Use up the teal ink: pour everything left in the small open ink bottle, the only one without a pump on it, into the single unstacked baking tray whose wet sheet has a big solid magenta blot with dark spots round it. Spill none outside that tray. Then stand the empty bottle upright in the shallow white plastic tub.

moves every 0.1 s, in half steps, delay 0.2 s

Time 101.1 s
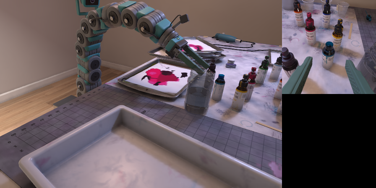C527 R556556403573553457450500414060e459526473

hold
R513512494
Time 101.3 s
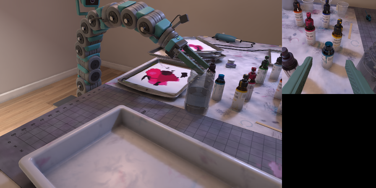C527 R556556403573553457450500414060e459526473

R528526487500498500500
R543536479
R549538474
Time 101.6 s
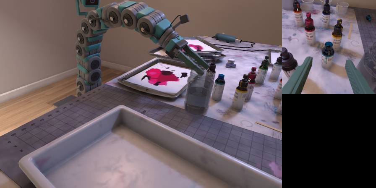C527 R557557402573553457450500414060e460526472

R543534476
R531522481
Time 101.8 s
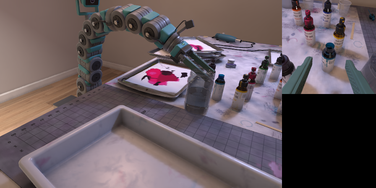C527 R560560401573553458451500413060e464529469

R520512486
R515510490
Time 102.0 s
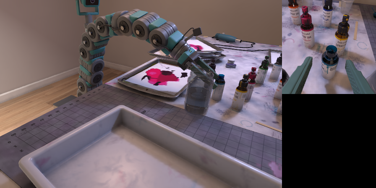C527 R567566397573554458451500413060e469531466

hold
R500500500
